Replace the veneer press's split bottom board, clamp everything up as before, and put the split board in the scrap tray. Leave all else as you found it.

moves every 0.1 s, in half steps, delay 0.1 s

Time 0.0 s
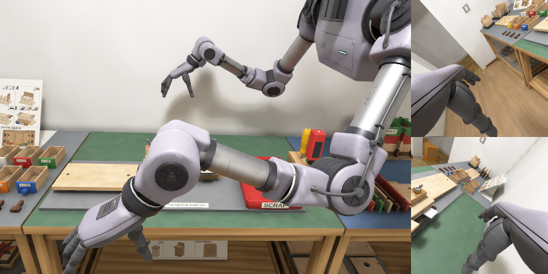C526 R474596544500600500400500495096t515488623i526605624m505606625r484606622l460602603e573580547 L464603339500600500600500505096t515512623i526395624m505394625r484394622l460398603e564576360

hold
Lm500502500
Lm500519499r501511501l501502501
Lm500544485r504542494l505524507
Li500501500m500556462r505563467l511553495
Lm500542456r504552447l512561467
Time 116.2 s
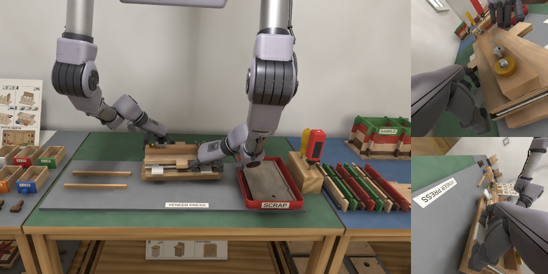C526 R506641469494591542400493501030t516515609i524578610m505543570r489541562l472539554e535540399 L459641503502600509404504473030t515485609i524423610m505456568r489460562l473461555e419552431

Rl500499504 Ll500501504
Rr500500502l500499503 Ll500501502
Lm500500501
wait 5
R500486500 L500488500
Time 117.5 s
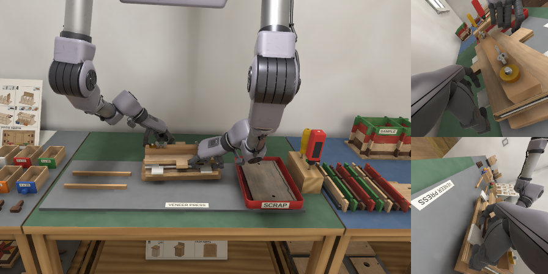C526 R506637469494591542400493501029t515516608i524577609m505543574r489540566l473538560e536538396 L459638503501600509404504473029t515484609i524424609m505456574r489460566l473462559e418551429

R500416500t500504500i499495500 L500416500i499505500
R500418504496504501500i500497500 L502418495499494498500t500498500i499505500
R496432512493512503500t500501500i500497500 L503434490497488499500
R495462515487520505500t500502500 L504462488492480497500t500498500
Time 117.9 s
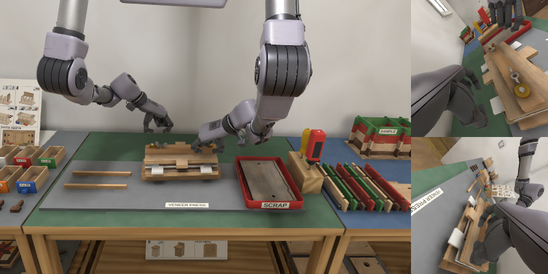C526 R506620469495591541400493503018t515523609i523568609m505543574r489540566l473538560e538531388 L459620503502600509404504472018t515477609i523431609m505456574r489460566l473462559e415548423

R494484517483526507500t500499500i500498500 L505484485490472495500t500502500
R495496521482530509500t500504498i499494498m500500499r500500498l500500498 L506498483491468493500t501498499i500504499m500500499r500500499
R495500519480532510500t500501500i500500501m500500501r500500501l500499500 L505502481491468493500t500501500i500500501m500500501r500500501
R495502519479530508500t500503499i500498499m500501500r500500499 L505502481492468495500t500499500i500501500m500500501r500500501
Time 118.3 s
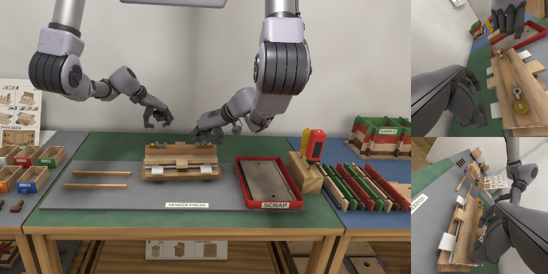C526 R505615472497595531403490522015t515524608i523565609m505543574r489540566l473538559e537531388 L460615499504600503411505454016t515476609i523434609m505456574r489460566l473462559e415545417

R493502522479530508500t500500501i500503501m500500501r500500501l500500501 L505502481490468495500t500499500i500498500m500500501r500500501
R494502524479530508500i500502500 L507502480489468494500
R495502521479530508500 L505502481491470493500t500499500
R495500521479530508500 L505502481492470495500
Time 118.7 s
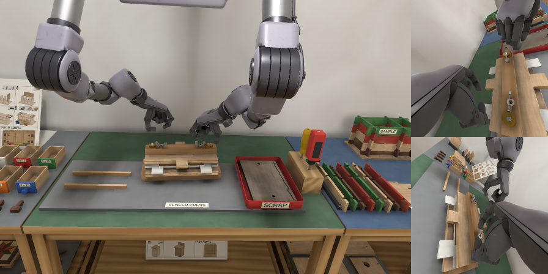C526 R504615476497598518410489542013t516527608i523565609m505544574r489540565l473537560e535534391 L461615495507600497423504436015t516475608i523434609m505456575r489460566l473462559e417542411

R495500519479532508500 L505502481492468495500
R495502521479532508500 L505502481490468495500
R495502521481530507500 L505502479490470495500
R496502519479530508500 L505502481492470495500
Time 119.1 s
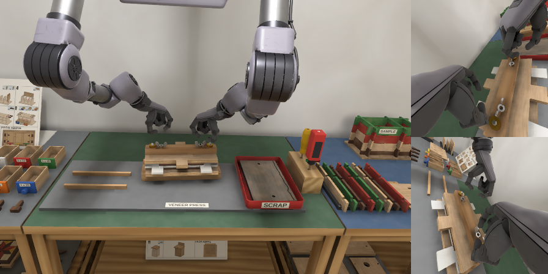C526 R503616480493600502425493566014t515526608i523567609m505543574r489540566l473538560e534537394 L463616490513599492443501418015t516474608i523433609m505456575r489460566l473462559e420538405

R498502516479530508500 L504502481492468495500
R498502516481530507500 L503502486492468495500
R497502514481530507500 L503502486490470495500
R498504516481526507500 L504504483490472495500
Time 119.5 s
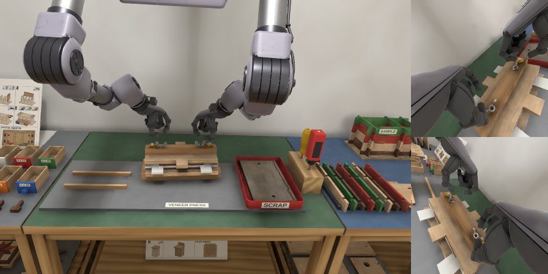C526 R502616483486598489442501582014t515526608i523567609m505543574r489540566l473538560e533539397 L464616487520597489464497407015t516474608i523433609m505456575r489460566l473462559e424535400

R496508517485522506500 L503508480492478495500
R496514512491514504500 L501514480497486497500
R496518506 L500518483
R498512501 L501512491
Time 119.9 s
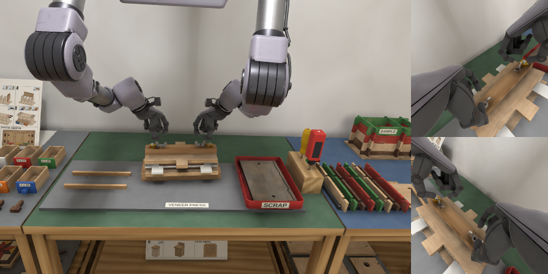C526 R501618486479596481456508589014t515526608i523567609m505543574r489540566l473538560e532542401 L465618482525596487480492402015t516474608i523433609m505456575r489460566l473462559e426532397

hold
R500500500
hold
R500502500 L500502500
R500508500 L500508500
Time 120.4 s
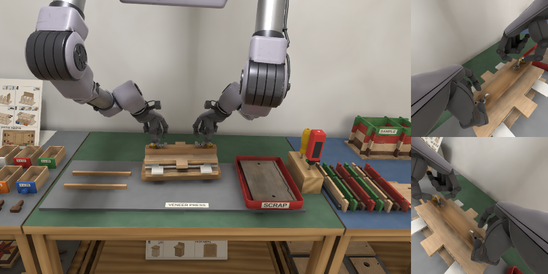C526 R501620486479596481456508589014t515526608i523567609m505543574r489540566l473538560e532542402 L465620481525596488480493402015t516474608i523433609m505456575r489460566l473462559e427532397

R500514500 L500514500
R500522500 L500522500500502500500
R500526500502500499500 L500526500
R500524500 L500522500
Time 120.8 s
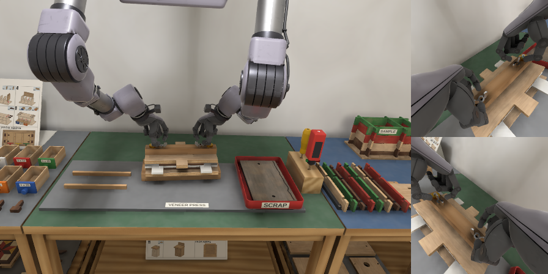C526 R501623486479596481456508589014t515526608i523567609m505543574r489540566l473538560e532543403 L465623481525596487480492402015t516474608i523433609m505456575r489460566l473462559e427533398

R500518500 L502518499
hold
R500502500 L500504500
hold
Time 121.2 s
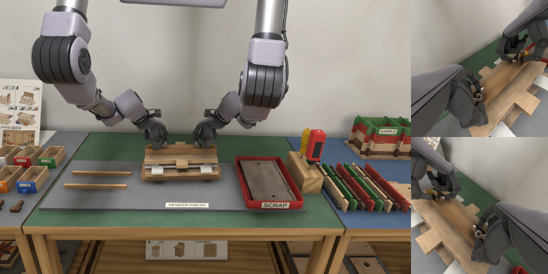C526 R501626487479596482456507590014t515526608i523567609m505543574r489540566l473538560e532543404 L465626481525596487479493402015t516474608i523433609m505456575r489460566l473462559e427535400

Rt500504500i500497500 Lt500497500i500503500
Rt500505500i500495500 Lt500495500i500504500
Rt500505500 Li500504500
Ri500495500 Li500504500
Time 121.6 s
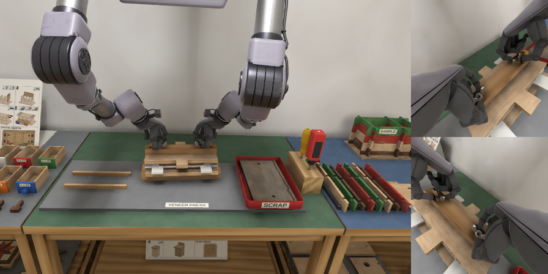C526 R501626487479596482456507590008t515530608i522563609m505543574r489540566l473538560e532543404 L465626481525596487479493402010t516471608i522436609m505456575r489460566l473462559e427535400

Ri500495500 Lt500498500i500504500
Rt500501500i500495500 Li500504500
Rt500502500i500495500 Lt500498500i500505500
Rt500500499i500499499 Lt500497500i500505500
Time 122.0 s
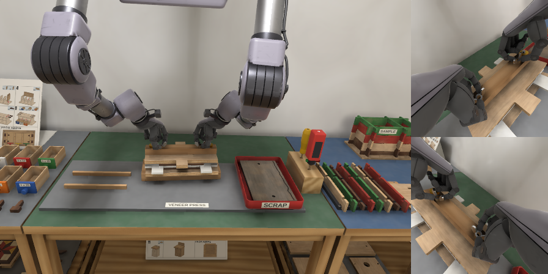C526 R501626487479596482456507590004t516532609i522558610m505543574r489540566l473538560e532543404 L465626481525596487479492402005t516469609i522441609m505456575r489460566l473462559e427535400

Rt501504498i500496498m500500498r500500498l500500498 Lt500501500i500501500
Rt501508496i499493495m500500497r500500497 Lt500497498i500502498m500500498r500500499
Rt501509496i499492495m500500497l500500497 Lt501493496i500505496m500500497r500500497l500500497
Rt501510496i499491495m500500497r500500497 Lt501491496i499507496m500500497
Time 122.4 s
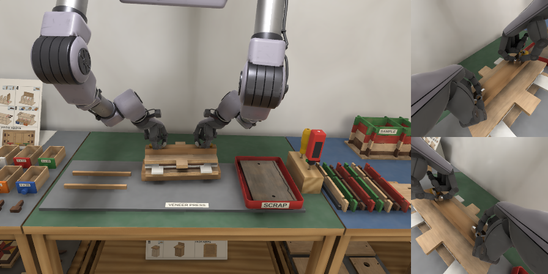C526 R501626486479596482456507590003t515533608i522557609m505543572r489540564l473538558e532543404 L465626481525596487479492402004t515468608i522442609m505456574r489460566l473462559e427535400

Rm500500497r500500497l500500498 Lm500500497r500500497
Rm500500497l500500498 Lt501491497i499509496m500500497r500500497l500500498
R500496500i499490495m500500497r500500497l500500498 L500494500t501493498i499507497m500500497r500500497l500500498
R500484500 L500482500m500500497r500500497l500500498
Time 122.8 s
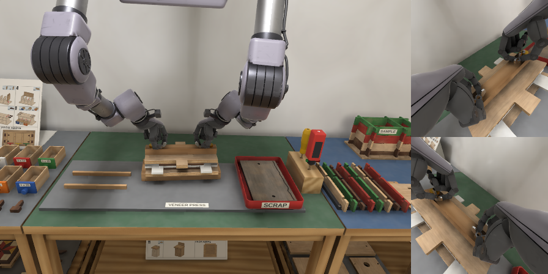C526 R501626487479596482456507590002t515533608i522557609m505543569r489540561l473538556e532543404 L465627481525596487479492402003t515467608i522443609m505456570r489460562l473462556e427535400

R504476500m500500497r500501497l500501498 L496476500t502494498m500500497r500500497l500499498
R511474502 L490474502t502497499i500504497m500500497l500499498
R523480504m500500497r500501498l500501498 L479480502m500500497r500499498l500499498
R534492506 L468490500m500500497
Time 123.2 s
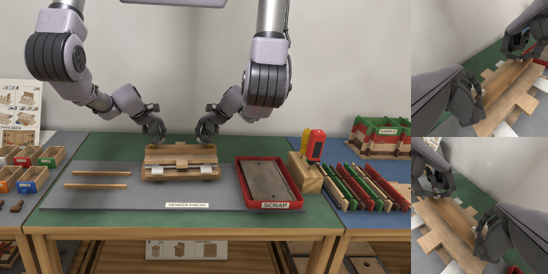C526 R502621487479596482456507590002t515533608i522557610m505543565r488541557l473539553e533543402 L463621481525596487479493402003t515467608i522443610m505456566r489460559l473461553e426533398

R535500508 L466500500m500499498r500499499l500499499
R527504504i499490494m500501499r500502499l500501499 L475506501
R516504502 L486506501r500499499
R507504502
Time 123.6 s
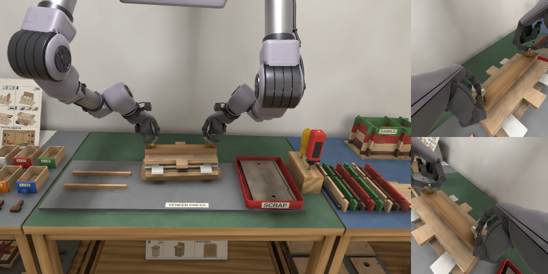C526 R509621488479596482456507589003t515533608i522557610m505544563r488542556l472539552e541543403 L457621481525596487479492402003t515467608i522443609m505455564r488459558l472460552e418533399

hold
R500500500
Lt501496499i500505498m500500499r500499499l500499499
L501500502
R499502498 L503502503
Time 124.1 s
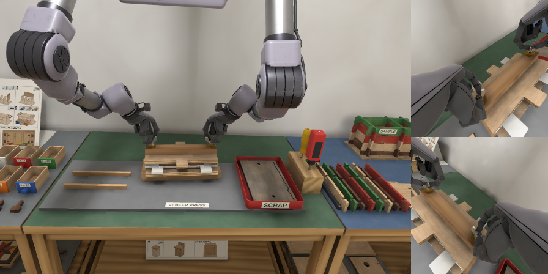C526 R509622488479596482456507590003t515533608i522557610m505544563r488543556l472540551e542543403 L457622481525596487479493402004t515467608i522443609m505455563r488458557l472460552e417533399

R499506498 L506504504t501494498i499506497
R500508500 L503506503
R498506501 L501508502
R498508501 L500508500
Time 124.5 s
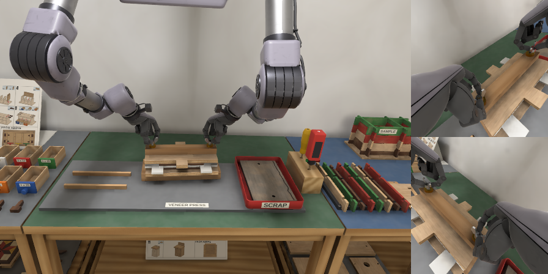C526 R509623488479596482456507590003t515533608i522557610m505544563r488543556l472540551e542543404 L458623482525596487479492402003t515467608i522443610m505455563r488457556l472459551e418533400

R500508500 L500506500
R500508500 Lt502492497i500507496
Lt502491497i499508496
Lt502490496i499509495
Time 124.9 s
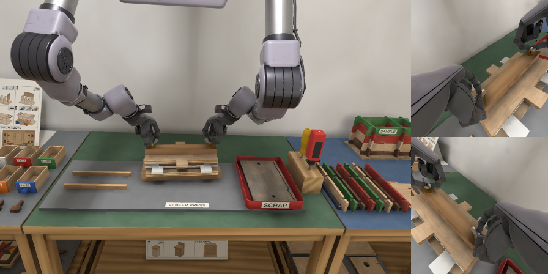C526 R509623488479596482456507590003t515532608i522556609m505544563r488543556l472540551e541544404 L458623482525596488480493402003t515467608i522443609m505455563r488457556l472459551e418534400

Lt502489496i499510495
R499504498
R499500498 Li499510494
R500498500
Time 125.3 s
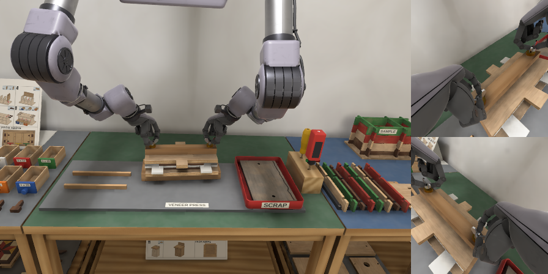C526 R509623488479596482456507590003t515532608i522556609m505544563r488543556l472540551e541544404 L458623482525596488480493402003t515467608i522443609m505455563r488457556l472459551e418534400

R501496504
R500496506
hold
hold
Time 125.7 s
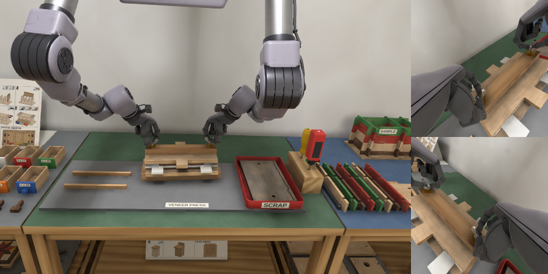C526 R509622489480596482456507589003t515533608i522557610m505544563r488543556l472540551e542544404 L458623482525596488480493402003t515467608i522443609m505455563r488457556l472459551e418534400

hold
R500502500
R500506500
R500508500
R500508500
Rt503510497i499490494m500501499l500501499
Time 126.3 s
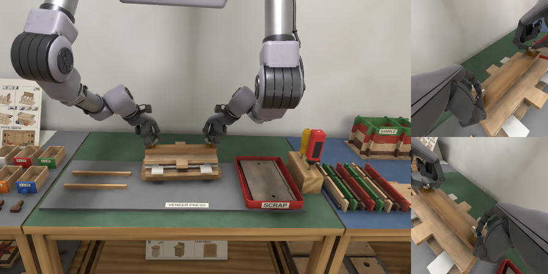C526 R509623489479596482456507590003t515533608i522557610m505544563r488543556l472540551e541544404 L458623482525596488480493402003t515467608i522443609m505455563r488457556l472459551e418534400

hold
hold
Rt501505498i500495497 Lt501494498i499505497
Rt499500500i500500501m500499501l500499501 Lt500499500i500501500
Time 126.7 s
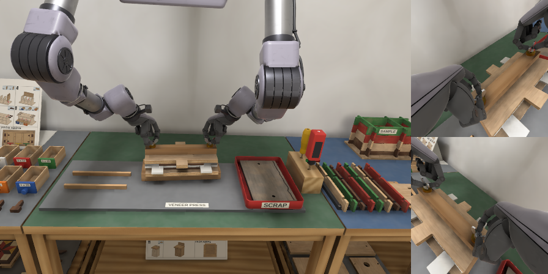C526 R509623489479596482456507590004t515532608i522556609m505545562r488543556l472541551e541544405 L458623482525596488480493402003t515467608i522443609m505455563r488457556l472459551e418534400

Ri500501500 Lt500501500i500499500
Rt500499500 Lt500501500
Rt500499500i500502500 Lt500501500i500499500
Rt500498500 Lt500501500i500499500
Rt500494501i501506500 Lt500505500i500494500m500500501
